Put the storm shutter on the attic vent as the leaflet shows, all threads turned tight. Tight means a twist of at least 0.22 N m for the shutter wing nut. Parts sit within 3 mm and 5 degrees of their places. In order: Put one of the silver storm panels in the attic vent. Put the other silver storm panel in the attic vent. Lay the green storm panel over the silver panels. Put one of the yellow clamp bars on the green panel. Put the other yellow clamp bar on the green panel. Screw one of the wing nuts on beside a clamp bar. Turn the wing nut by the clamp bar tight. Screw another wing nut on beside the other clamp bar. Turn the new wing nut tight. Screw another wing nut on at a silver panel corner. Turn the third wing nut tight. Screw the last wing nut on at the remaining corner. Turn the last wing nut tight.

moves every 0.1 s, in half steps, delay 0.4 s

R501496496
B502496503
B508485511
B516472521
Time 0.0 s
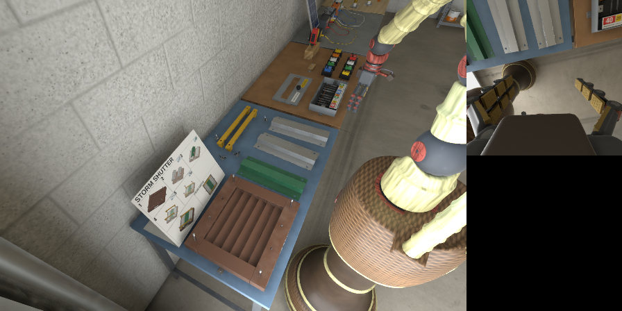C548 R638676487500600500564500577132e634531414

B523460530
B527453535
B528451537
B526455534
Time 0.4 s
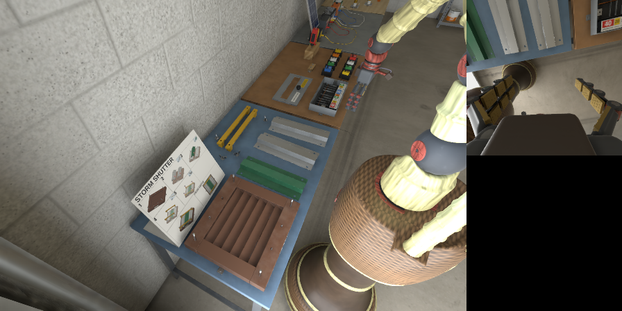C548 R635675491500600501561499579132e633532421

B521463527
B514476518
hold
hold
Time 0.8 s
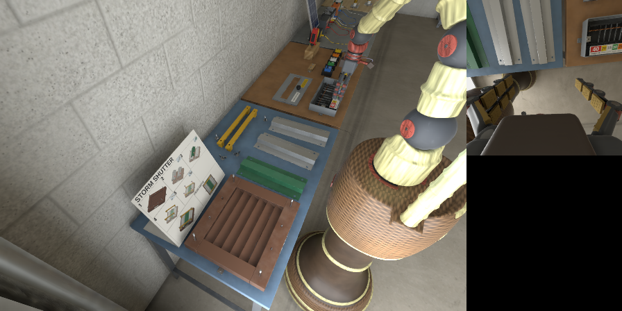C548 R624677516500600499553501585132e630532443

hold
hold
hold
hold
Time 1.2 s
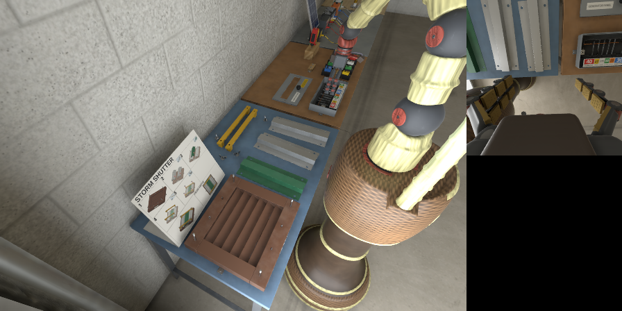C548 R620676520500600500550500587132e628531447

hold
hold
hold
hold
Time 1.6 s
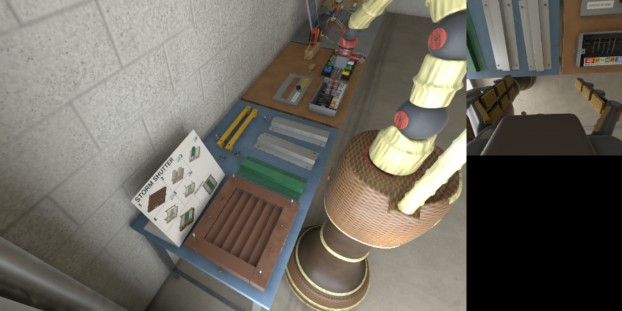C548 R620676521500600500550500587132e628532449

hold
R500502500
R501510498e498516504
R502522496e499530502
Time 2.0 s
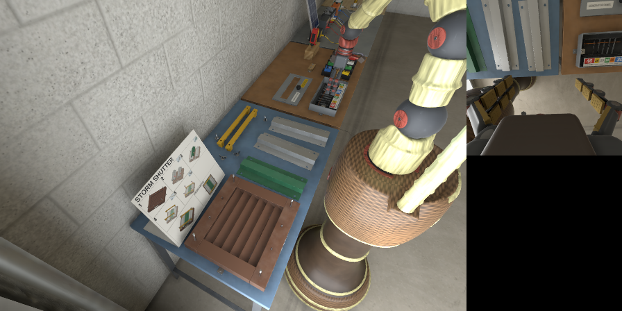C548 R620676521500600500550500587132e628531449

R502536494e498542504
R502544496e499548508
R501550498e498550510
R501546498e499550508
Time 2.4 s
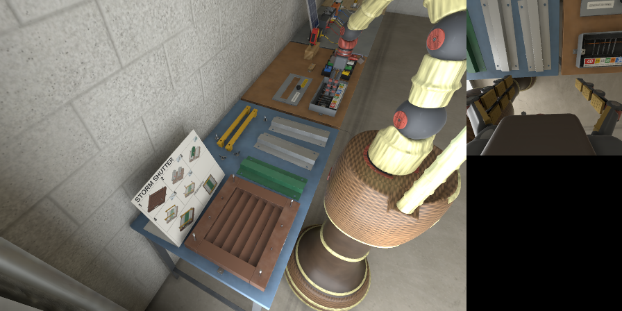C548 R620679521500600500550500587132e628534449

R499540497e498546504
R500538496e498544504
R502534496e498542504
R501536498e498542504
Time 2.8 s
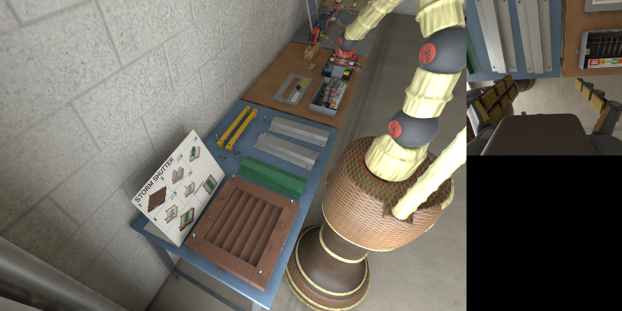C548 R620690521500600500550500587132e628544450

R501536498e498544504
R501538498e498544504
R501536498e498544504
R502536496e498542504
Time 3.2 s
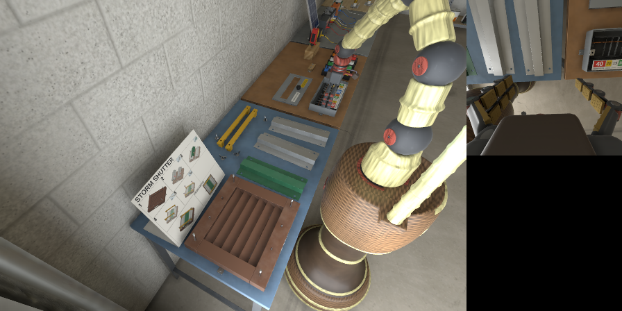C548 R620698521500600500550500587132e628553450

R502536496e498542504
R501534498e498542504
R499528497e498538499
R499516497e499528497
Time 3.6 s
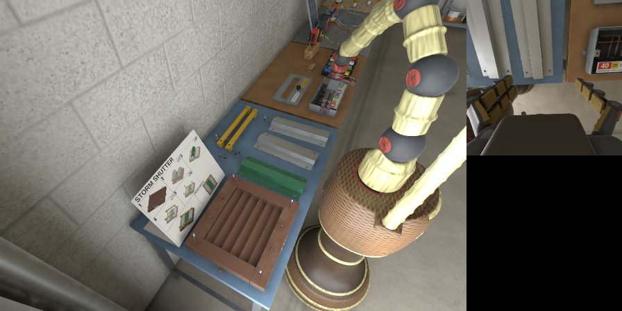C548 R620707521500600500550500587132e628562450

hold
hold
hold
hold
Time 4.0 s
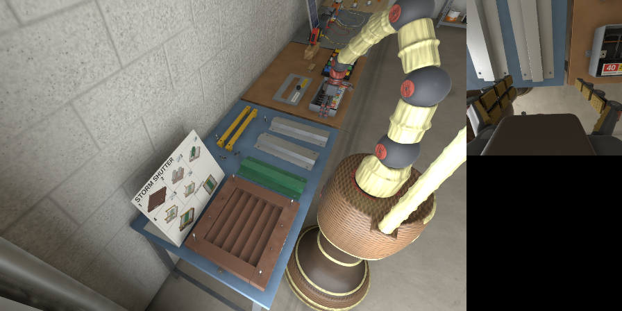C548 R620714521500600500550500587132e628569449

hold
R478518501500498500460
R449538507500498500460
R423560513500498500460
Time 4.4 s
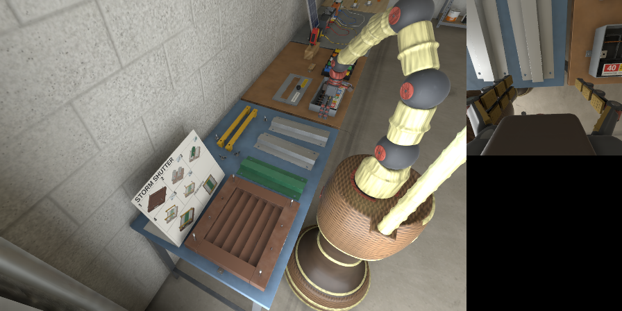C548 R620714521500600500550500587132e628569449

R410568516500496500500
R422562510502496501500
R445544507502496501460
R473520502503498503460
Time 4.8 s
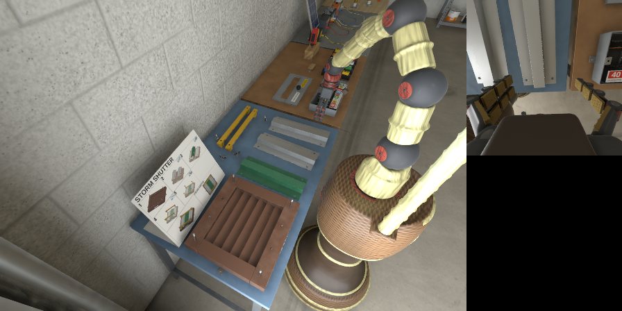C548 R611721523500600499549500587132e623574455

R493504497501500503461
hold
hold
hold
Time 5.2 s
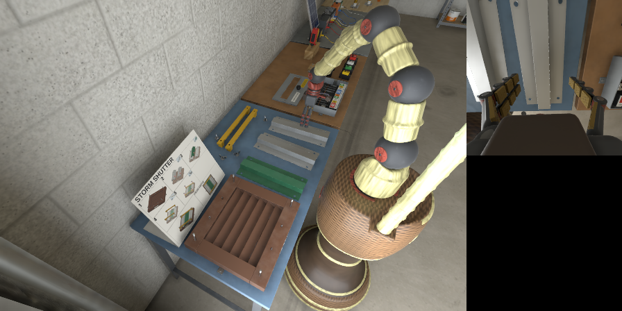C548 R598732525501600499547500588102e615581462

hold
hold
hold
hold
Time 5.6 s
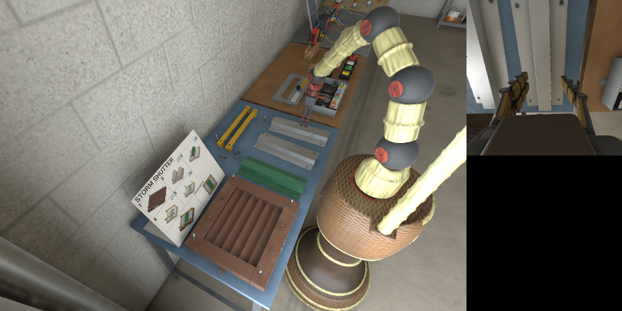C548 R598732525500600500547500588072e615581462

hold
R502494496
hold
R502494496
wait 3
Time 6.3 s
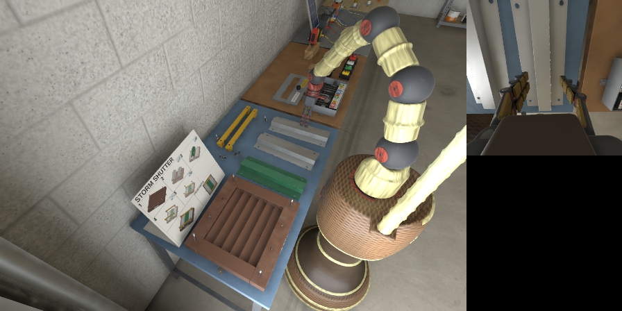C548 R598731525500600500547500588072e616581461

R483522504
R468546508502500501500
R468558508
R478552506502500501460
R488546502502500501460
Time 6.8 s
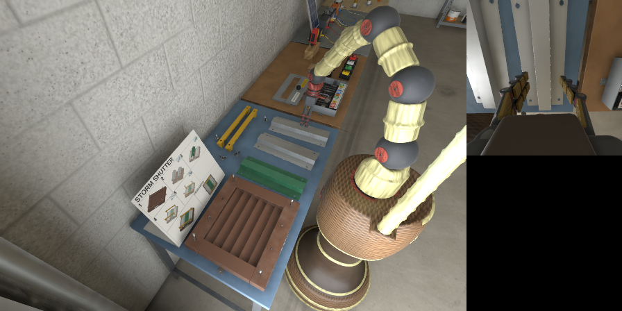C548 R598731525500600500547500588072e615582462

R497538497500500500460
R501520498
hold
R501496498502500501460
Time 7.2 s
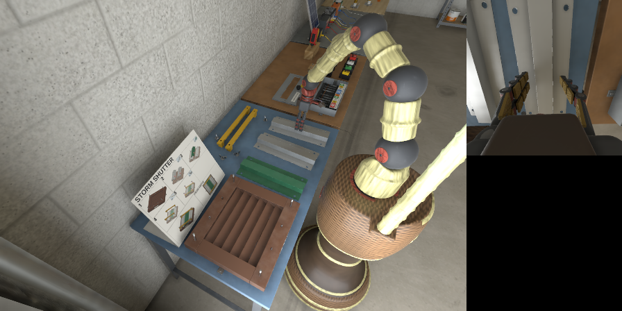C548 R592744527500600500547500588072e610590469

R502496496500500500460
R502496496500500500460
R501496498500500500460
R501496498500500500490
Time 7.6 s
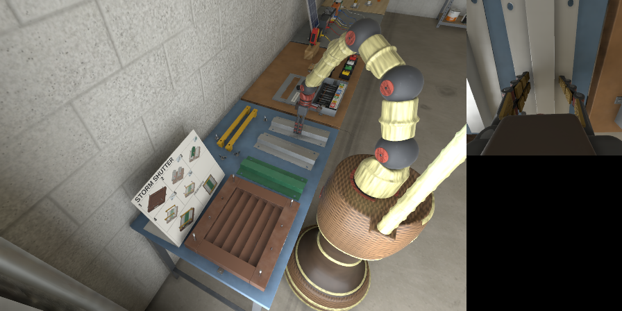C548 R591748527500600500547500588061e610592470

R501496498500500500490
R501496498500500500490
R499492497
R495470491
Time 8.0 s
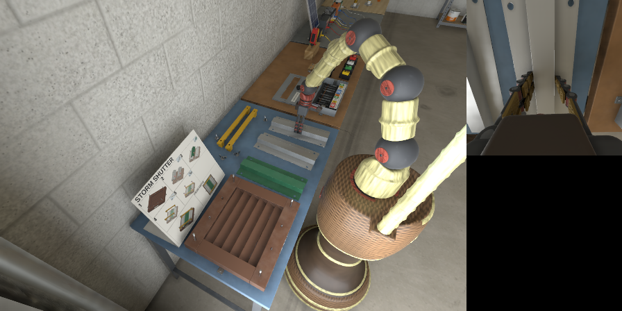C548 R592748527500600500547500588049e610592470

R489444480
R472426449
R454426415
R441440394
R433458387
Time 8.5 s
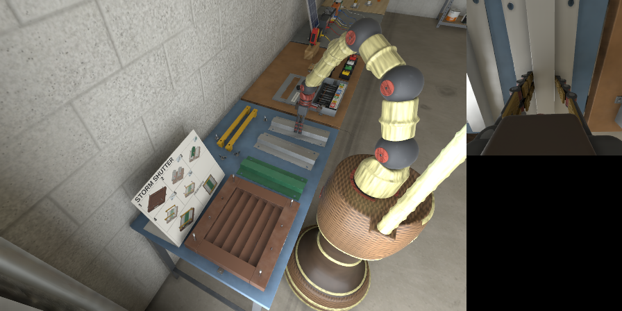C548 R591745526500600500547500588049e610589467

R430472383
R431476381497502501500
R432476379
R432474379
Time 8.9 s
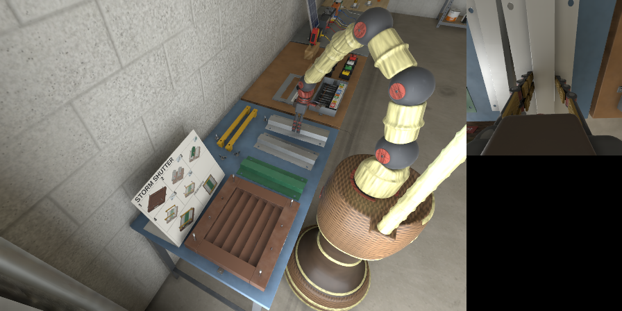C548 R581732509501600501547499588049e606577451

R432474379
R432474379
R431476381497500501500
R429476380
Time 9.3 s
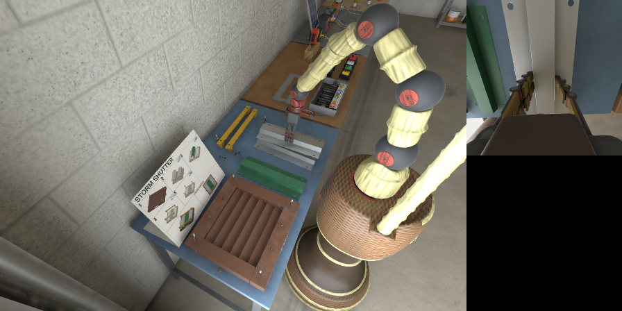C548 R566727484501600501548499588049e601570435

R429474380
R431474381497502501500
R431474381
R430476383
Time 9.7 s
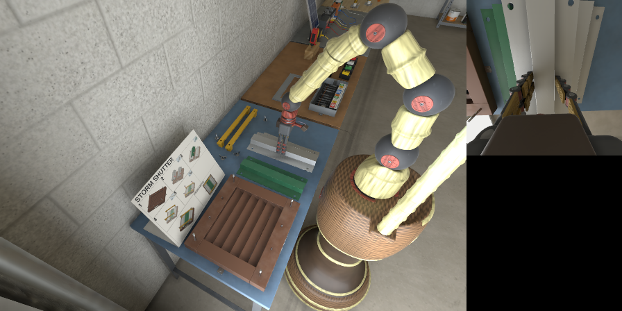C548 R551723459501600501549498587049e597566421

R430476383
R432476384
R430482383
R436494390
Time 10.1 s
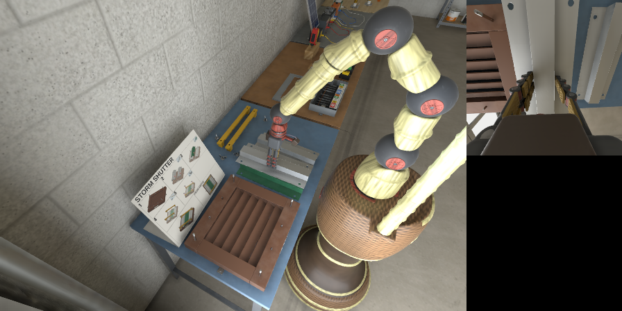C548 R536718434501600501549498587049e593565409

R451514416
R470528448
R488522477497502501500
hold
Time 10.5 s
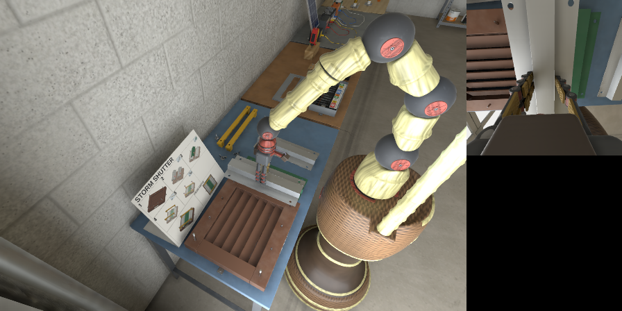C548 R522715410501600501549498587049e587566399

R502494501499500502500
hold
hold
hold
